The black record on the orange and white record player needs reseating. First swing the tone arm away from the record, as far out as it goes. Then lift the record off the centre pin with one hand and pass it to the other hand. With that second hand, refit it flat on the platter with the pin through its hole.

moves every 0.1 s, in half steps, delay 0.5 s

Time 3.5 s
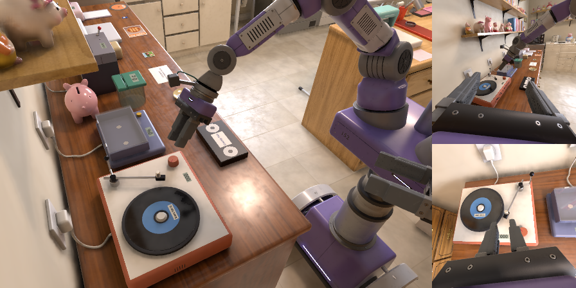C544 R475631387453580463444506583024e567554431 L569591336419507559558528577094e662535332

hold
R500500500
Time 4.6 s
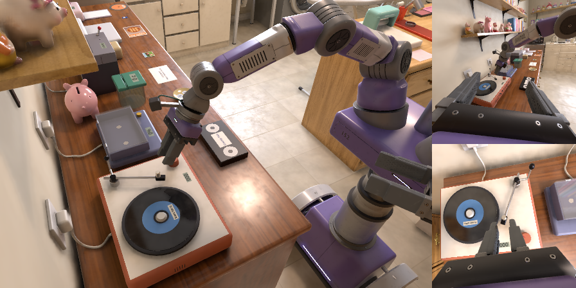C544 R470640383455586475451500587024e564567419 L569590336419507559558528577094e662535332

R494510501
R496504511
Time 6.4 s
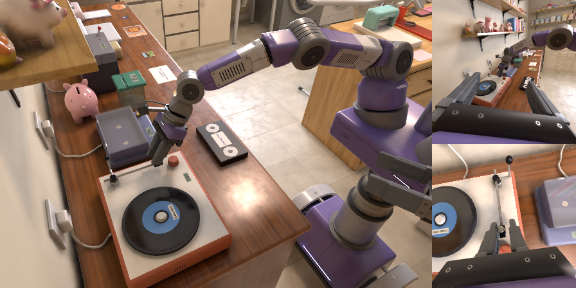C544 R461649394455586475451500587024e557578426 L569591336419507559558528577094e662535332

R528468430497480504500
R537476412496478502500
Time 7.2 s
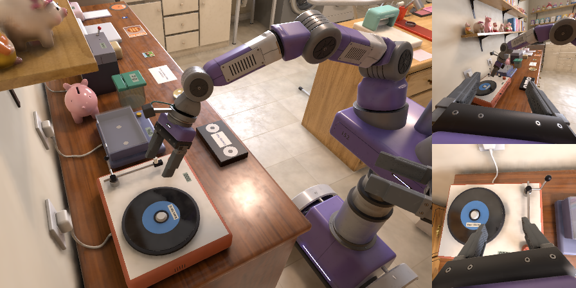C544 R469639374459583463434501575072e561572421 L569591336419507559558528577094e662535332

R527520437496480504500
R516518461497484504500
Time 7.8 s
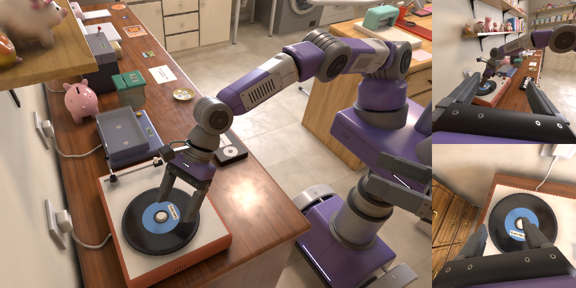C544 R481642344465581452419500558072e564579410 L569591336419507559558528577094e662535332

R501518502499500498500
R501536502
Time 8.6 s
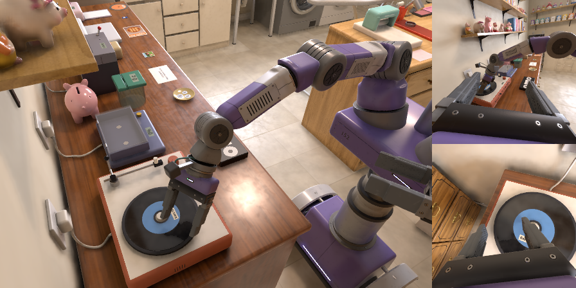C544 R482650342468580449416501554072e563585410 L569591336419507559558528577094e662535332

R513504494
R512502492
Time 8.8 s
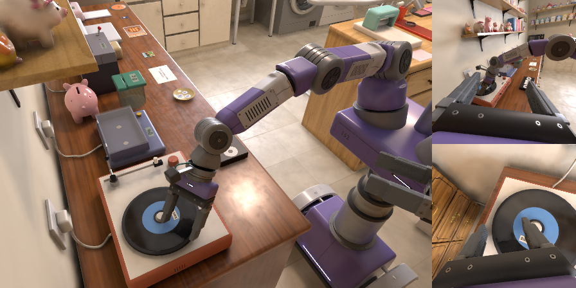C544 R483653342468580449416501554072e562586410 L569591336419507559558528577094e662535332

R508496494
R504490498
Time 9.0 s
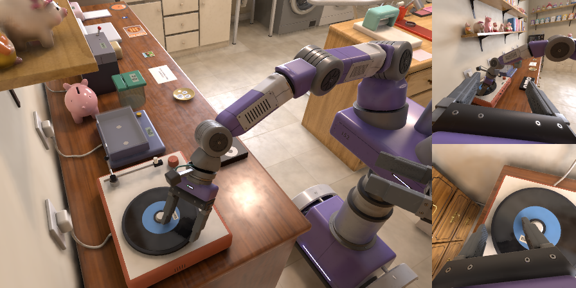C544 R483654342468580449416500554072e562586410 L569590336419507559558528577094e662535332

R490490507
R478496515
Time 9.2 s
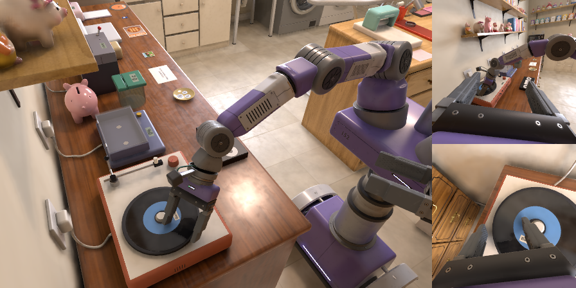C544 R484654341468580449416500554072e563585410 L569590336419507559558528577094e662535332

R481504512
R491506504
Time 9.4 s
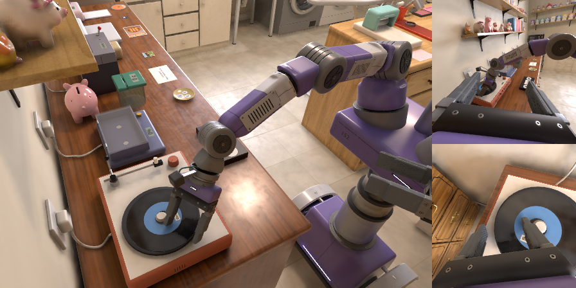C544 R485654340468580449416500554072e563584409 L569591336419507559558528577094e662535332

R498508501
R502508499
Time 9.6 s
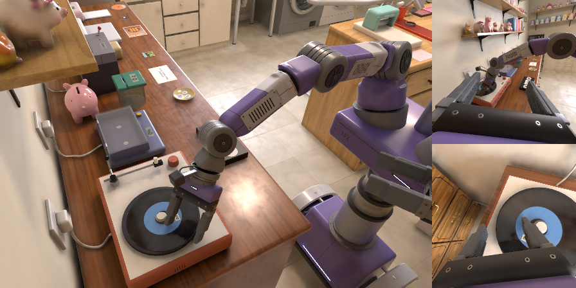C544 R484652341468580449416500554072e563584410 L569590336419507559558528577094e662535332

R502510499
R502510499
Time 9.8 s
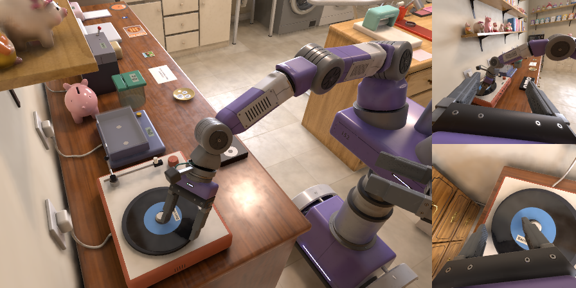C544 R482653342468580449416501554072e562587410 L569591336419507559558528577094e662535332

hold
hold
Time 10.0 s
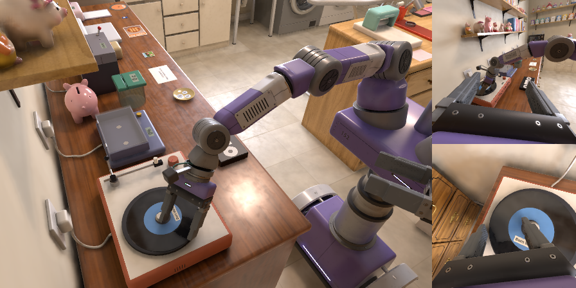C544 R481653342468580449416501554072e562588411 L569590336419507559558528577094e662535332

hold
R498504501499500498497
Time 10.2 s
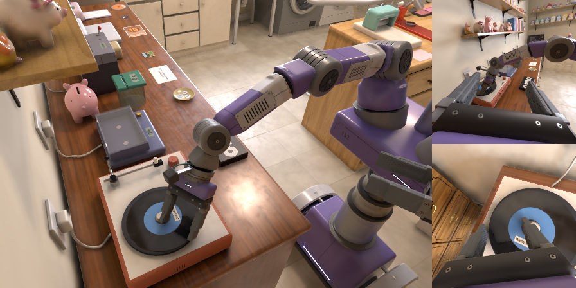C544 R482654342468580449416500554071e562588410 L569590336419507559558528577094e662535332

R498502501
hold
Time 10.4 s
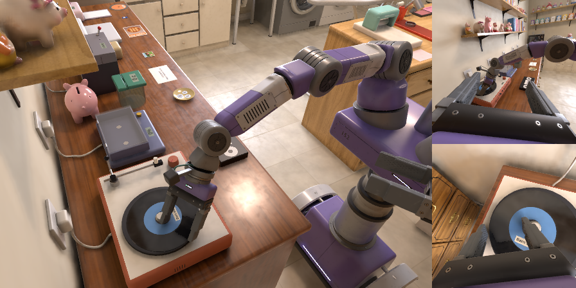C544 R482654342468580449416500554071e562588410 L569590336419507559558528577094e662535332

hold
R500502500499500498497
hold
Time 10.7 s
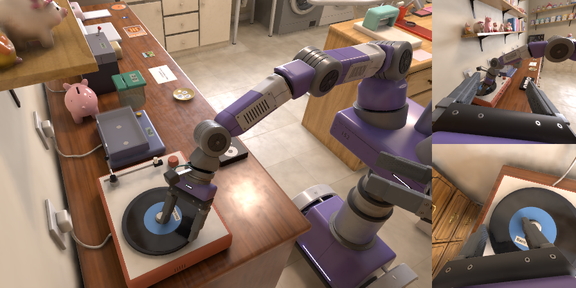C544 R482654342468580449416500554071e562588410 L569590336419507559558528577094e662535332

R500502500500500500497
hold
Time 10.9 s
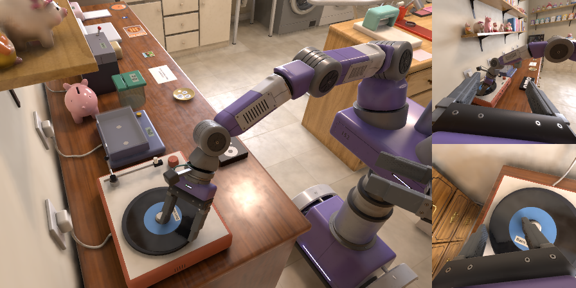C544 R482654342468580449416501554070e562588411 L569590336419507559558528577094e662535332

hold
hold
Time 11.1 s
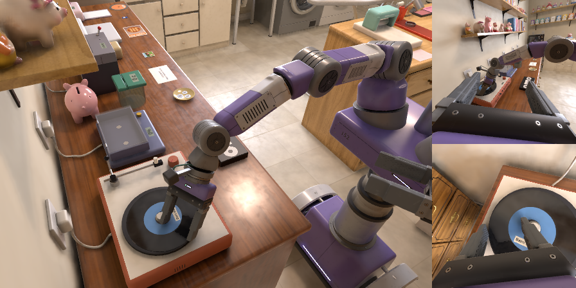C544 R481654342468580449416501554067e562588411 L569590336419507559558528577094e662535332

R500498500 L490502503499500498480
R502490499 L480504505500500496500
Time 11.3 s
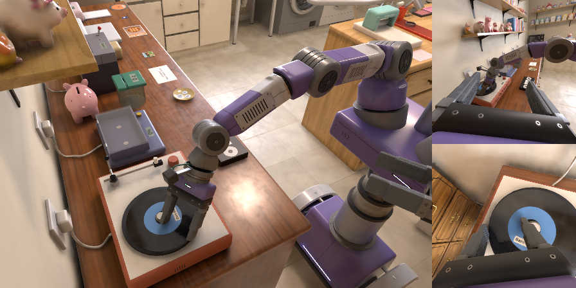C544 R481654342468580448416501554067e562588411 L569590336419507559558528577094e662535332

R500480500 L470506508498502492500
R500472500500498500500 L464508509497502490500
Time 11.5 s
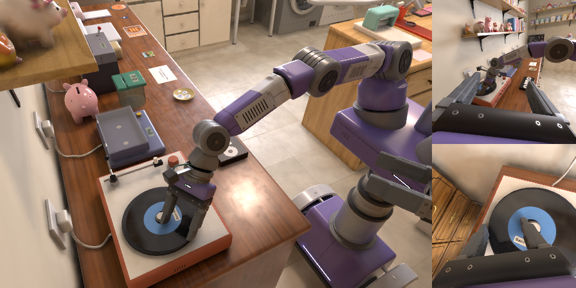C544 R481654342468580449416501554067e562588411 L569590336419507559558528577094e662535332

R504470503500492500500 L455510509497500490500
R508470503500484500500 L450514511497502490500
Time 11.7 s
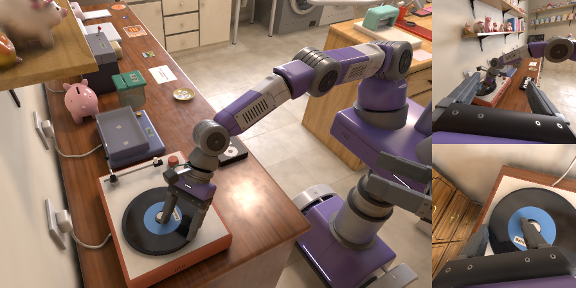C544 R481654342468580449416501554067e562588411 L569591336419507559558528576094e661535332

R512474507500474500500 L447516511497502490500
R515474508500468500500 L449518510496500488500
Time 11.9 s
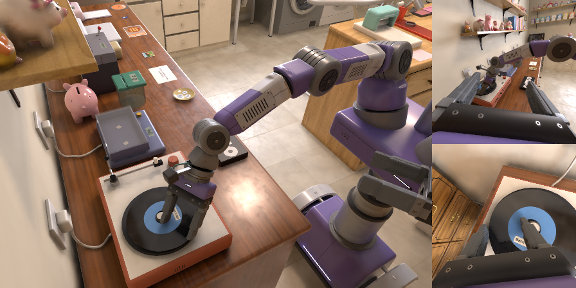C544 R482652342468580449416501554067e562587411 L565591337420510559559526576084e660535331

R519474511500464500500 L449518510496500488500
R522474514499462498500 L451518509497502490500
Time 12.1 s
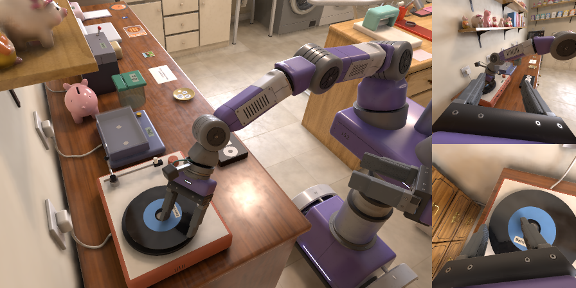C544 R482649342470580448414501551067e562585411 L561592338421513559561525575074e657536331

R525476519499464498500 L451522509497502490500
R528480520500464500500 L449522510497500490500
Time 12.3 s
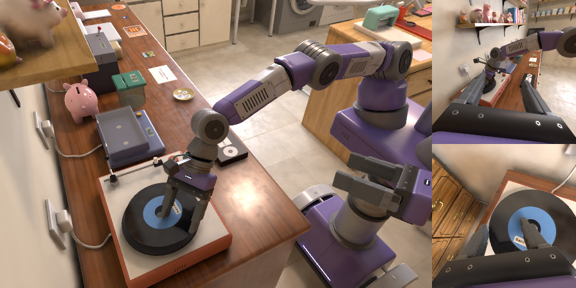C544 R484646343476580444409501540067e561584413 L553595339422518560563523574074e653537330

R531480522500462500500 L451522509497500490500
R535482525502462499500 L451522509499500489500
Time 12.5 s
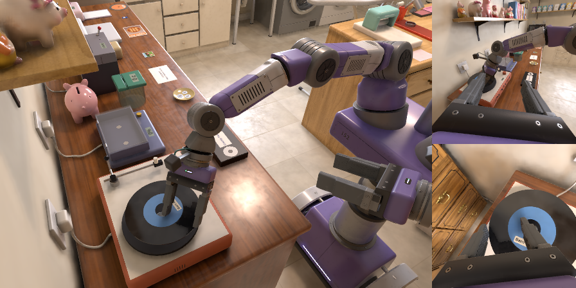C544 R485643344482580442405501531067e560584415 L549596340423521560564522574074e649539330

R536484527502464499500 L451524509497500490500
R539486530499464498500 L451524509497502490500
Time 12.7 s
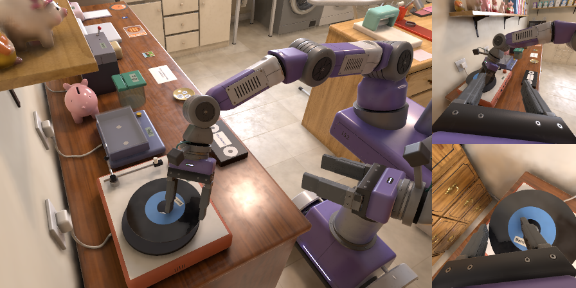C544 R488641346491580440402501517067e558585418 L544598341424525561565520573074e645541329

R543488532499464498500 L453524510497502490500
R543490537500464500500 L453524510498500492500
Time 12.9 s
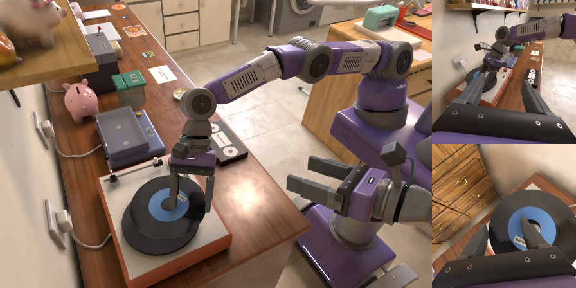C544 R491638348499580440400501503067e557584419 L538601342426528561566518573074e640543329

R546492540500462500500 L453526510498500492500
R549492540500462500500 L453528512497502490500
